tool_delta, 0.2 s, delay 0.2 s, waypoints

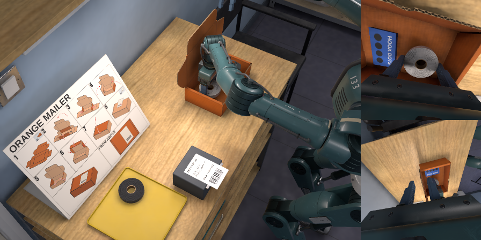R 165 916 1180, -7 96 -26, 86 -7 -51, 30. L 108 1108 960, -1 100 -1, -52 -1 -86, 79. Base. Camera 1143, 0 81 59, 100 0 0

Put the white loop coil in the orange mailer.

R500500500 L500499516500499499513 B500500500
